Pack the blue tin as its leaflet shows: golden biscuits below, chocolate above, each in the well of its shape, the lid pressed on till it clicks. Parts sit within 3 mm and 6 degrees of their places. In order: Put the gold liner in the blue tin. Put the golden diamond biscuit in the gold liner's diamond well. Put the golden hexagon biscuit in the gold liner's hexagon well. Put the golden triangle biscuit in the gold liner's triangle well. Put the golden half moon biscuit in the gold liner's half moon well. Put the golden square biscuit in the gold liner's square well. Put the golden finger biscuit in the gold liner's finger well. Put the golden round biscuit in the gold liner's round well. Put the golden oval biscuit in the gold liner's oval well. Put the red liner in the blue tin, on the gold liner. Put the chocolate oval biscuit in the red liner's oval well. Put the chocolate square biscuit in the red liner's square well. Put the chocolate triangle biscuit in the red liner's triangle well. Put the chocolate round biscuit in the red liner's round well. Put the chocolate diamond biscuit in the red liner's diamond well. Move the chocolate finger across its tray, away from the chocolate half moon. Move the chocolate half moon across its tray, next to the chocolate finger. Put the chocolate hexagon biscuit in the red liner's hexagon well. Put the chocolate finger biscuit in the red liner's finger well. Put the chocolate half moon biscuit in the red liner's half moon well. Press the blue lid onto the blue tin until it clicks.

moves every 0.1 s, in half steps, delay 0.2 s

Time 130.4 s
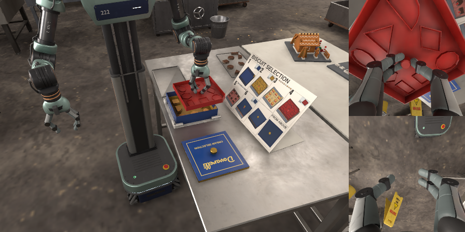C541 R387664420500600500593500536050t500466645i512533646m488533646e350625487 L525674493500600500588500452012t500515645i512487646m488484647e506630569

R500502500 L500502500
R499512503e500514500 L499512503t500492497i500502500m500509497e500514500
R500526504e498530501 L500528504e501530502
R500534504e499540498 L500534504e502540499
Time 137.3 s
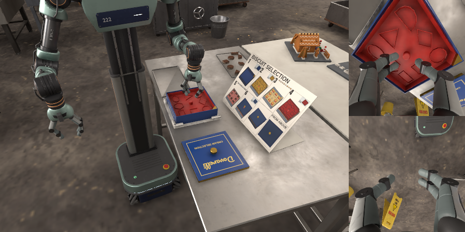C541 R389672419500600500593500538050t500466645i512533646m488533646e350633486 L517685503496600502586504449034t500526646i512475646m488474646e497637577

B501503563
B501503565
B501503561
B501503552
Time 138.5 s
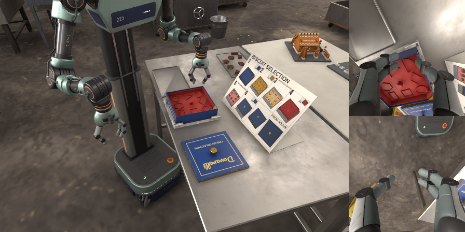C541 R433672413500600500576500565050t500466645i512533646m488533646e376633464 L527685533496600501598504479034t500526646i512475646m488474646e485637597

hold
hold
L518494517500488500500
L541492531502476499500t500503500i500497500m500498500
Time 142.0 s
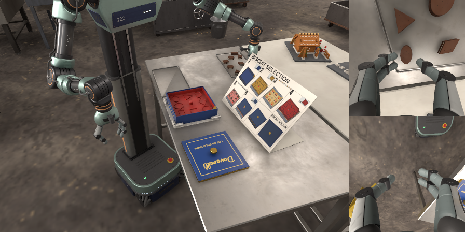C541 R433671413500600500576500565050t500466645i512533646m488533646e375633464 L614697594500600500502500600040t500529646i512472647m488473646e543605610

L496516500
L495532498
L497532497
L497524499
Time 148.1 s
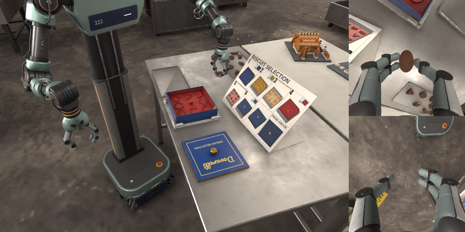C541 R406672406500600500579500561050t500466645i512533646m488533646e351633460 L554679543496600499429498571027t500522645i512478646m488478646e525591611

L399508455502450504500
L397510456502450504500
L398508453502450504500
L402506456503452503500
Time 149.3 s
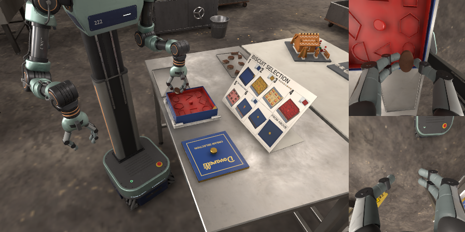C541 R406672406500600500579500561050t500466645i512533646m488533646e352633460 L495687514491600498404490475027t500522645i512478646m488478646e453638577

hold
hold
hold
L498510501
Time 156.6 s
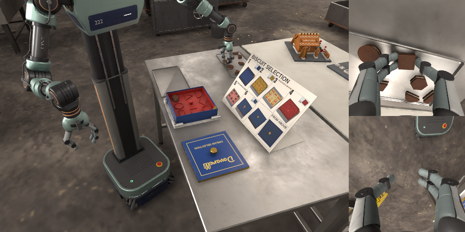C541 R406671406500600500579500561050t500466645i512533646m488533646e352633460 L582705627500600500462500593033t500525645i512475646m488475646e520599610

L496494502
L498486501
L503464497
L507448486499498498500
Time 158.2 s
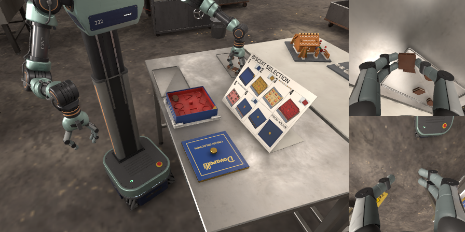C541 R407671406500600500579500561050t500466645i512533646m488533646e352633460 L587693576500600500428500570033t500525645i512475646m488475646e525596608

L433480417498472501500
L431474422500474500500
L427472424500472500500
L425472427498472501500
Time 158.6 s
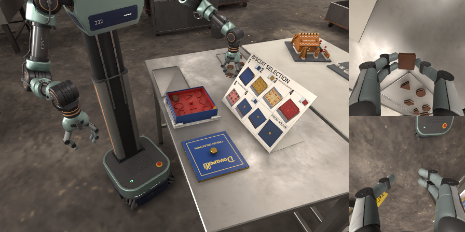C541 R407671406500600500579500561050t500466645i512533646m488533646e351633460 L574690557500600500415500553033t500525645i512475646m488475646e523599608

L423476428498474501500
L421480429501474502500
L420486427501474502500
L421492429500474500500
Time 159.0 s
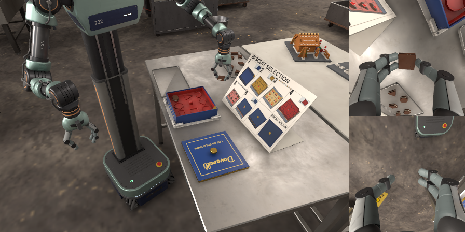C541 R406671406500600500579500561050t500466645i512533646m488533646e351633460 L558685541500600500406500535033t500525645i512475646m488475646e519604607

L420496427500474500500
L421498424500474500500
L423498419500472500500
L429498417500472500500
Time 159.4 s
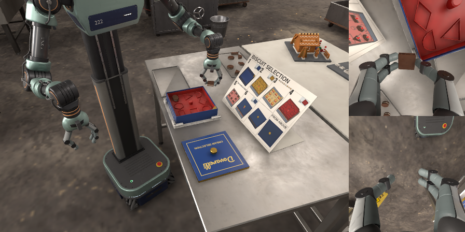C541 R406671406500600500579500561050t500466645i512533646m488533646e352633460 L541684525500600500401500516033t500525645i512475646m488475646e506623597

L435498412500472500500
L444500411500472500500
L451502408500472500500
L463506409500474500500
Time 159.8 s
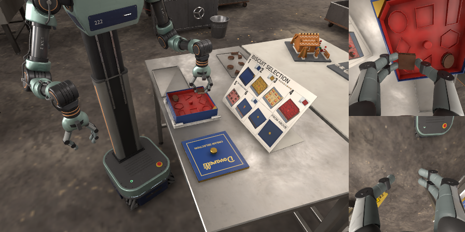C541 R406672406500600500579500561050t500466645i512533646m488533646e352633460 L527684506500600500400500494033t500525645i512475646m488475646e485639574

L476514421500478500500
L486524441500484500500
L494532470
L500532496497498499500
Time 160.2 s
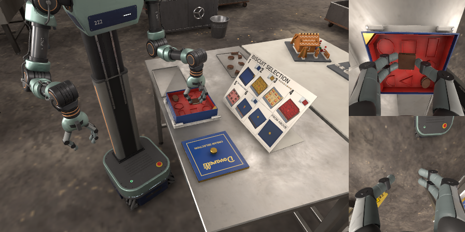C541 R406672406500600500579500561050t500466645i512533646m488533646e351633460 L520686487500600500403500476033t500525645i512475646m488475646e472641551

L500520504
hold
hold
L501498502500500500500
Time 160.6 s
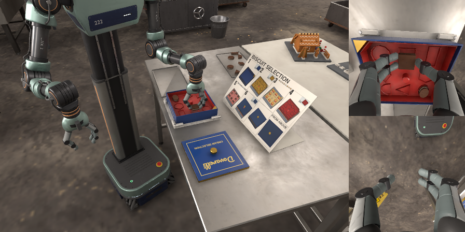C541 R406672406500600500579500561050t500466645i512533646m488533646e351633460 L519692485500600500403500474033t500525645i512475646m488475646e471641548

L501500502
L498512501
L498522501
L499520503
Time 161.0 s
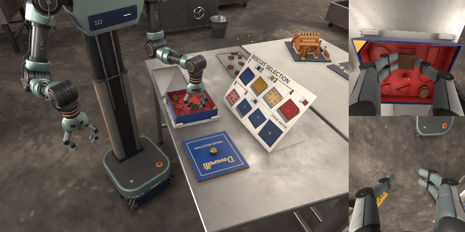C541 R406672406500600500579500561050t500466645i512533646m488533646e351633460 L519692485500600500403500474033t500525645i512475646m488475646e471641548

L501514502
L499510503
Lt500497499i500502500
Lt500499500i500501500m500501500
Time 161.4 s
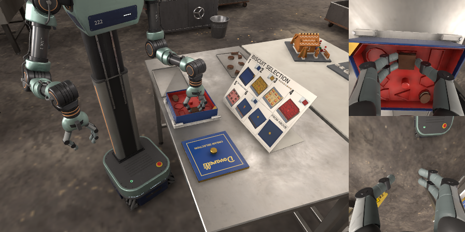C541 R406672406500600500579500561050t500466645i512533646m488533646e351633460 L519697485500600500403500474033t500525645i512475646m488475646e471641548

Lt500501500i500499500m500499500
Lt500502500i500498500m500497500
Lt500503500i500496500m500496500
Lt500503500
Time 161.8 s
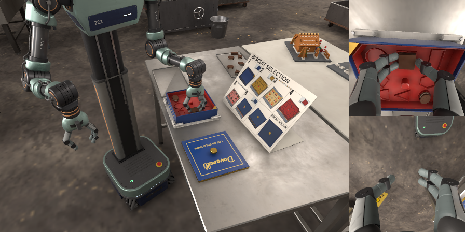C541 R406672406500600500579500561050t500466645i512533646m488533646e351633460 L519697485500600500403500474035t500526645i512475646m488475646e470641548

L501500502i500497500
Lt500502500i500499500
L501492502m500499500
L501470502i500499500
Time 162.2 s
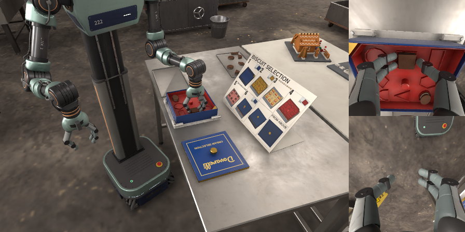C541 R406672406500600500579500561050t500466645i512533646m488533646e351633460 L519697485500600500403500474041t500529645i512471646m488471646e471641548

L502448506t500501500
L513442521502502499500
L525448539503506501500
L544466564501510502500
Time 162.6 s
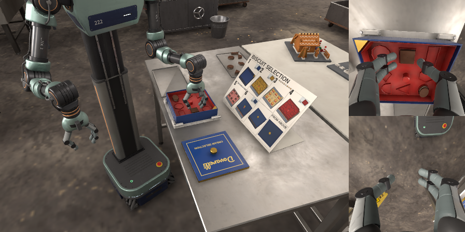C541 R406672406500600500579500561050t500466645i512533646m488533646e351633460 L520690486500600500403500474043t500530645i512470646m488471646e471641548

L557486580500514500500t500496500i500504500m500504500
L562496587500516500500
L561498590498516501500i500504500
L561498590498514501500t500497500
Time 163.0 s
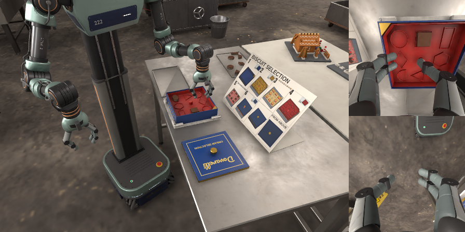C541 R406672406500600500579500561050t500466645i512533646m488533646e351633460 L529684499500600501402500482040t500529645i512472646m488472646e482641560

L559498584500514500500t500501500i500499500m500499500
L561498585500514500500t500497500i500502500m500502500
L561500585500514500500t500500501i500499500m500499500
L560500588500516500500t500496500i500502500m500502500
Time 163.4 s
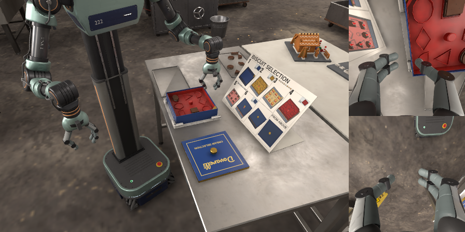C541 R406672406500600500579500561050t500466645i512533646m488533646e351633460 L543684518500600500400500494036t500527645i512474646m488474646e500632583

L561502590500516500500t500501500i500500501m500500501
L559506586500514500500
L559512586500514500500
L559516584498516501500
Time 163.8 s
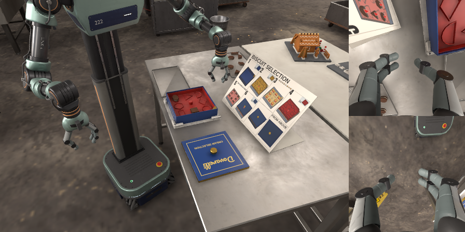C541 R406671406500600500579500561050t500466645i512533646m488533646e351633460 L556684537500600501400500505033t500525645i512475647m488475647e515614602

L558520582500516500500
L559522584499514498500
L556522583499514498500
L557518585500514500500
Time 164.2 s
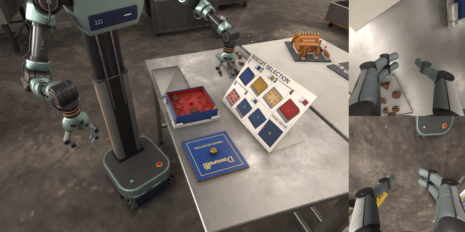C541 R406672406500600500579500561050t500466645i512533646m488533646e351633460 L570689555499600500401499517035t500526645i512474647m488475647e522598609

L557516585500514500500
L559508584501516497500
L556504583501516497500
L551504576499514498500
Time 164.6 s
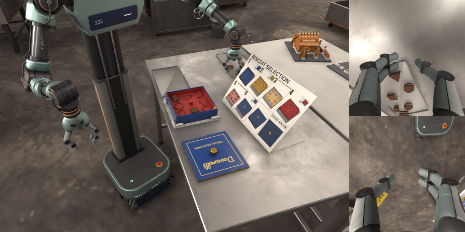C541 R406671406500600500579500561050t500466645i512533646m488533646e351633460 L583693573499600500404499527035t500526645i512474647m488475647e524595610

L543508562500512500500
L528512542502508499500
L515514526502506499500
L505510513
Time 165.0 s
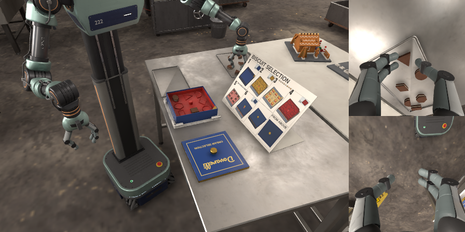C541 R406671406500600500579500561050t500466645i512533646m488533646e351633460 L594695588499600499407499536035t500526645i512474647m488475647e525598606

hold
L496496502
hold
hold
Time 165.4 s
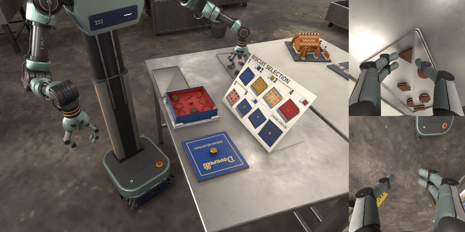C541 R407671406500600500579500561050t500466645i512533646m488533646e351633460 L595697591499600500408499538035t500526645i512474647m488475647e526602602

L498516501
L497532499
L497532497
L496524500
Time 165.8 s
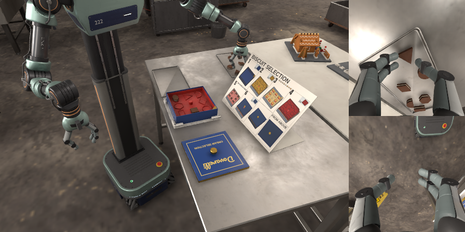C541 R406671406500600500579500561050t500466645i512533646m488533646e351633460 L595699591499600500408499538035t500526645i512474647m488475647e526603601

L496514502
L496508502
L498504501
hold
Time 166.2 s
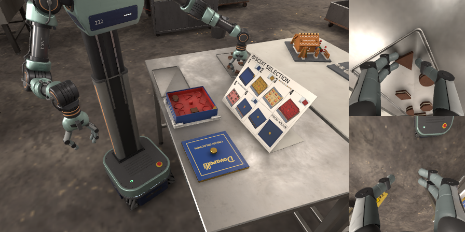C541 R407671406500600500579500561050t500466645i512533646m488533646e351633460 L595704591499600500408499538035t500526645i512474647m488475647e525607596

hold
Lt500496500i500505500m500505500
Lt500489500i500506500m500506500
Lt500490500
Lt500495500i500506500m500506500
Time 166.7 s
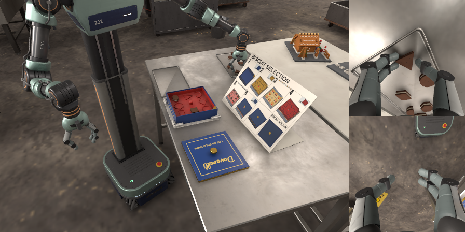C541 R406672406500600500579500561050t500466645i512533646m488533646e351633460 L595705591500600500408500538033t500526645i512475647m488476647e526608595

Lt500501500i500501500m500506500
Lm500507499
L494500502t500494498i500503499m500503499
L494496502t500490497i500505498m500503498
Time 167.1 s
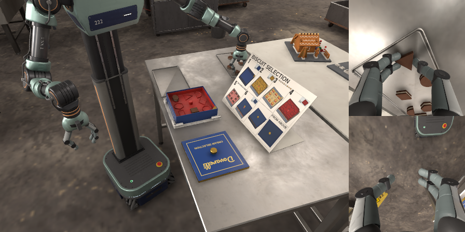C541 R406672406500600500579500561050t500466645i512533646m488533646e351633460 L595705591500600500408500538024t500521646i512479647m488480647e526608595

L496488502
L497466499500498500500t500493498m500504499
L492448490m500504499
L471446467499492498500i500504499m500505499
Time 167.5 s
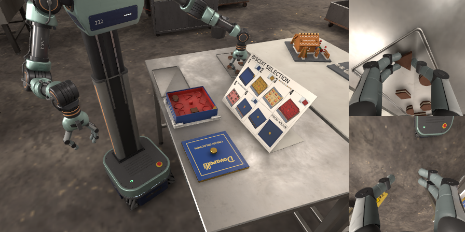C541 R407671406500600500579500561050t500466645i512533646m488533646e351633460 L595703591500600500407500538018t500516645i512481646m488481646e525607597

L450458441500486500500
L432476424498484501500
L428486419498484501500
L423486417498482501500
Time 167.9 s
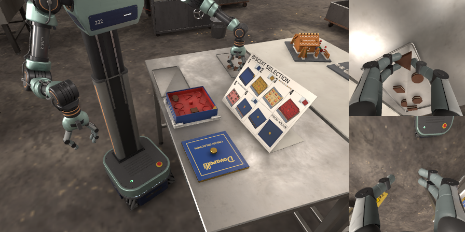C541 R406671406500600500579500561050t500466645i512533646m488533646e351633460 L588694582500600501405500531018t500516645i512481646m488481647e525596608

L423480419498480501500
L421474424499480503500
L420468427501482502500
L418468428500482500500
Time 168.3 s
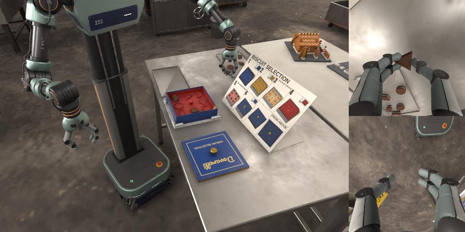C541 R407672406500600500579500561050t500466645i512533646m488533646e352633460 L572691564500600500402500518019t500517645i512481646m488481647e525589612

L419472430498482501500
L417480430498482501500
L415488431500482500500
L412494433500480500500
